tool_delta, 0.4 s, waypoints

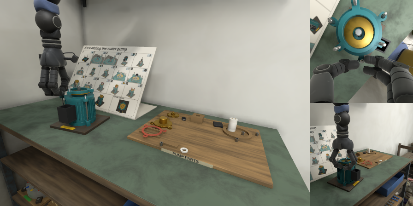R -377 173 604, 0 100 0, 7 0 -100, 9, tips 0 -16 158, 15 15 160, -15 15 160. Base. Camera 303, 1 30 95, 100 -4 0

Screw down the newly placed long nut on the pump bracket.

R501504502500500451492t500505500i500500500m500495500 B500500500
